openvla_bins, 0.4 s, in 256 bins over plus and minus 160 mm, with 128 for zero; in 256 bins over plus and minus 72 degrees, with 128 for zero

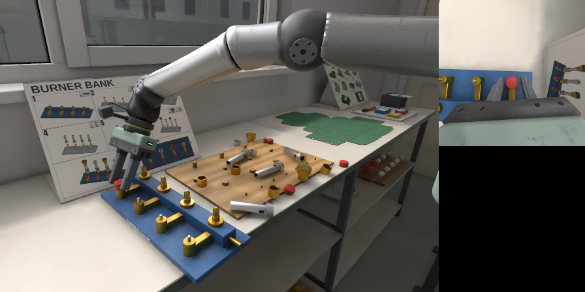R -233 84 617, -31 95 -5, -79 -23 57, 38. Base. Camera 358, 1 -93 -36

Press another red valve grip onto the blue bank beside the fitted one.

146 99 118 130 121 123 87 128 128 128
